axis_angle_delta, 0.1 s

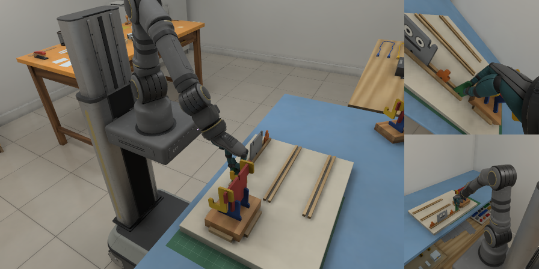R 447 -125 74, 0 0 -100, 100 0 0, 0, tips 13 33 105, 14 48 106, 5 37 62. Base. Camera 707 -646 586, -47 68 -56, 84 54 -5

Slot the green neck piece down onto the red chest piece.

position: 0.0 0.0 0.0; thumb: 0.1 0.7 -0.3; index: 0.1 -0.8 -0.3; middle: 0.0 0.0 -0.3
base: 0.0 0.0 0.0
